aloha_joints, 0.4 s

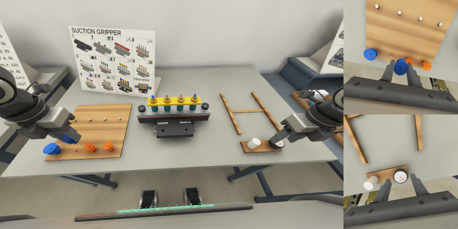R joints 118 104 -124 129 81 -88 27, 271 -403 59, 0 0 -100, 0 -100 0, 53. L joints 104 85 -108 134 88 -86 49, 300 313 92, 0 0 -100, 0 -100 0, 32. Torso joints 388. Base. Head -3 52. Camera 115 -4 426, 61 -3 -79, -5 -100 0
[1.816, 1.480, -1.879, 2.339, 1.541, -1.506, 0.852, 0.29, 2.061, 1.821, -2.170, 2.246, 1.405, -1.544, 0.463, 0.48, 0.388, 0.000, 0.000, 0.000, -0.053, 0.909]

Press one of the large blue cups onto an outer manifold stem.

[1.966, 1.109, -1.866, 2.300, 1.739, -1.501, 1.156, 0.27, 2.062, 1.822, -2.169, 2.247, 1.406, -1.545, 0.462, 0.48, 0.388, 0.000, 0.000, 0.000, -0.053, 0.908]
